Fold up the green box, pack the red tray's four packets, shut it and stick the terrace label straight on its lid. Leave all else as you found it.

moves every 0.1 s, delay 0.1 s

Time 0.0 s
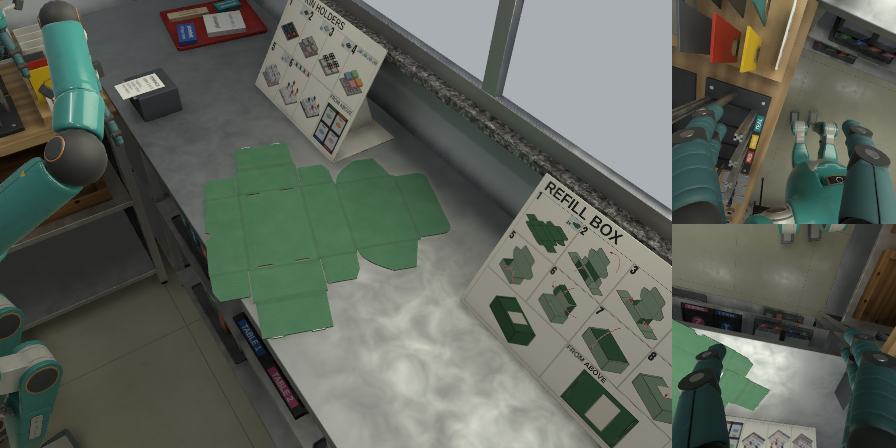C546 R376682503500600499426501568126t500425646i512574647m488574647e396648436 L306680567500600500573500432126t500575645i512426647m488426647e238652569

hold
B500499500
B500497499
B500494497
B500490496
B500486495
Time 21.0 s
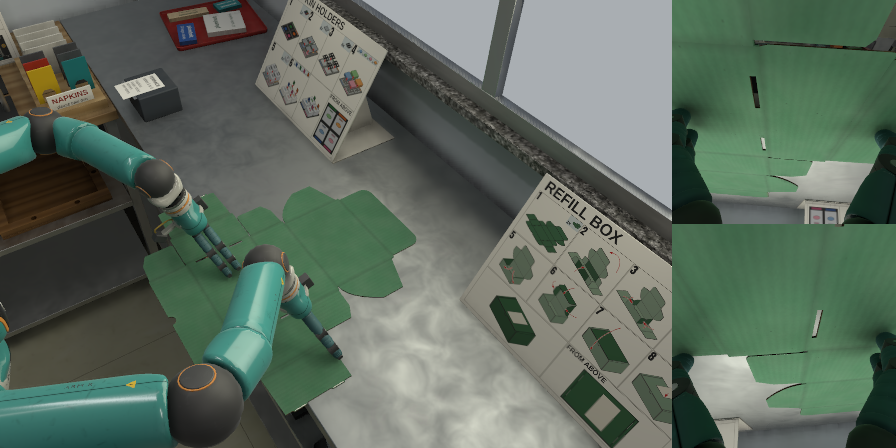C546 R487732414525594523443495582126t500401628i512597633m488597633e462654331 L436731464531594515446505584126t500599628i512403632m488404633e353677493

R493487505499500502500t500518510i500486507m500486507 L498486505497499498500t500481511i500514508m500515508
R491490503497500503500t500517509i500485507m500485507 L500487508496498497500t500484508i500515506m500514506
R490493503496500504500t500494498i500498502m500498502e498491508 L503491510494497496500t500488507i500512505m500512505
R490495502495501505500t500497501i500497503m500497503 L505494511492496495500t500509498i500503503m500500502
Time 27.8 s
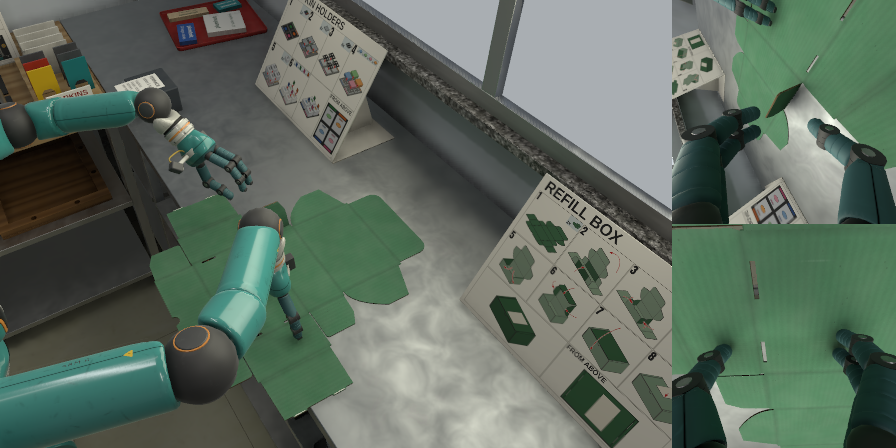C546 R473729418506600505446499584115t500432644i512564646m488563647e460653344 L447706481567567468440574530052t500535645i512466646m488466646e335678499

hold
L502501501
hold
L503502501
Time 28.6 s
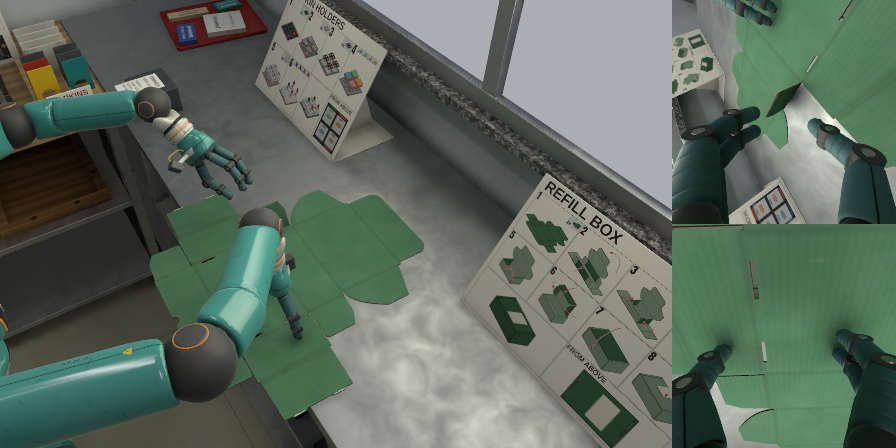C546 R473729418505600504446499584115t500432644i512564646m488563647e460652344 L448706482566567468439574530052t500535645i512466646m488466646e335678499

L477503494500499500500t500502500i500498500m500498500
L453505486t500504500i500496500m500496500
L442507479500499500500
L444509474t500504500i500496500m500496500e443481504
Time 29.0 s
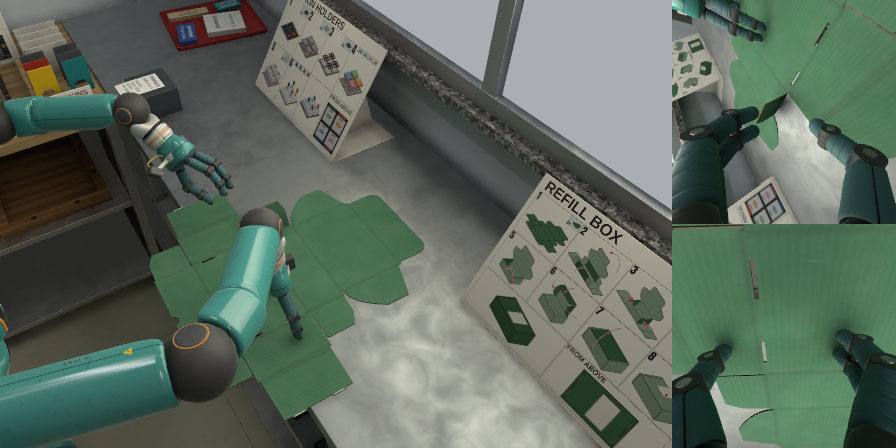C546 R473729418505600504446499584115t500432644i512564646m488563647e460652344 L435707478567567469439574529057t500538645i512464646m488464646e325677501

L445510471t500503500i500497500m500497500
L446511470t500503500i500497500m500497500
L452514471498501502500
L460518471497502504500i500498500
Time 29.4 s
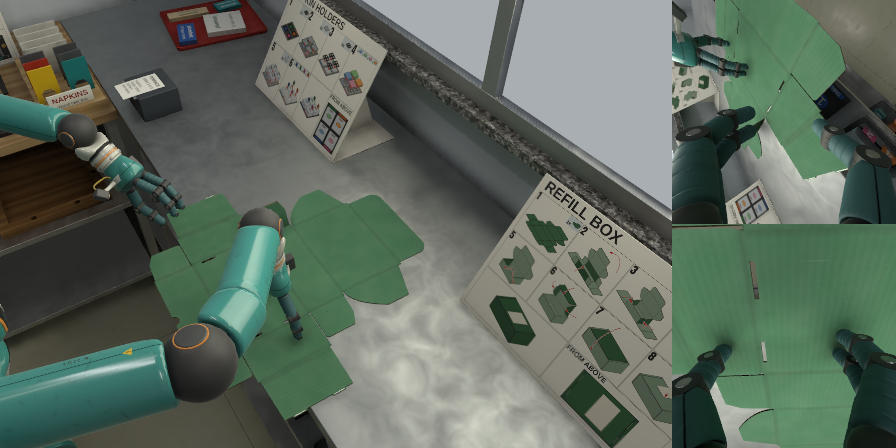C546 R473729418505600505446499584115t500432644i512564646m488563647e460653344 L411711465567567469439574529064t500541645i512460646m488460646e301667502

L470521472497503506500
L479525473497503506500
L491529474
L504531475
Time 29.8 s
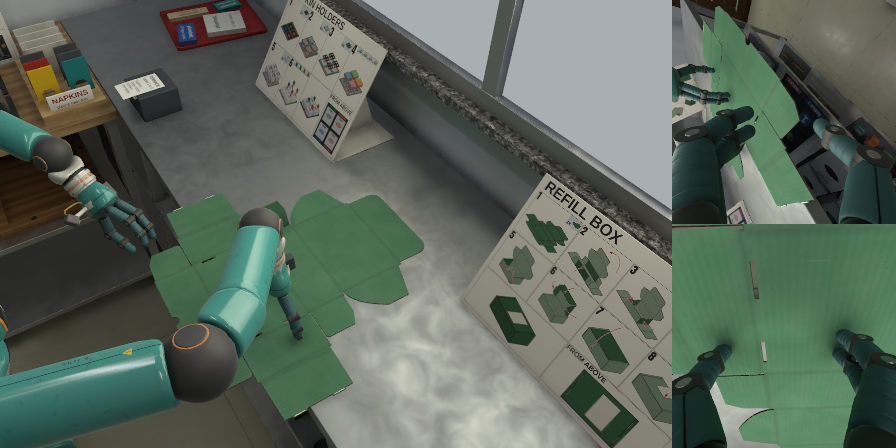C546 R473729418505600505446499584115t500432644i512564646m488563647e460653344 L398721453561570464435571528065t500542645i512459646m488460646e294663500

L517526476501499498500
L527518476502498496500
L533509476502498496500
L536502476502498497500
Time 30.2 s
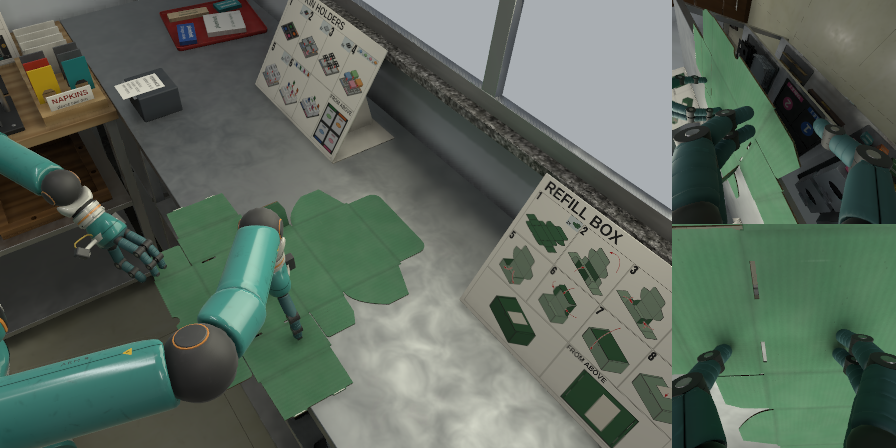C546 R473729418505600505446499584115t500432644i512564646m488563647e460653344 L406730442564569466437573528065t500542645i512459646m488460646e301683498

L534498476502499498500
L530494478501499498500
L523487483
L518480487500499501500
